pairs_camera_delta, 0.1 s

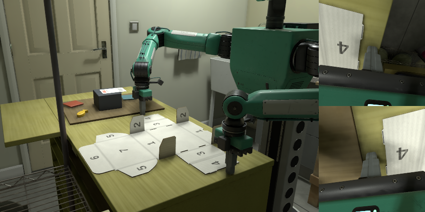R -80 32 1327, 0 95 32, 50 28 -82, 0. L 215 192 844, 0 95 31, 51 27 -82, 0. Base. Camera 463, 0 -95 -32

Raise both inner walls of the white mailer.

R: position x=+3 y=+4 z=-6 rotation rx=-0.1 ry=+0.1 rz=-0.1 grip=+1 | L: position x=-3 y=+0 z=+5 | base forward=+0 left=+0 turn_left=+0.0
